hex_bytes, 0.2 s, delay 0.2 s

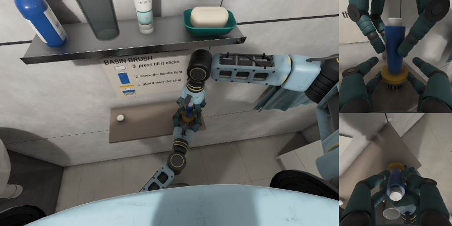R 84 504 324, -1 100 0, 84 1 -54, 19, tips 19 -18 131, 19 18 131, -19 18 131, -19 -18 132. L 84 560 317, 28 12 95, 96 0 -28, 70, tips 19 43 131, 19 -43 132, -19 -32 134, -19 29 132. Base. Camera 1504, 0 86 51, 100 0 0

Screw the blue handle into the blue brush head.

800800800800800800F5980082F8008007D48008008217F78007EB8018008008008008008005FC800800800800800800800800800800800800800800800
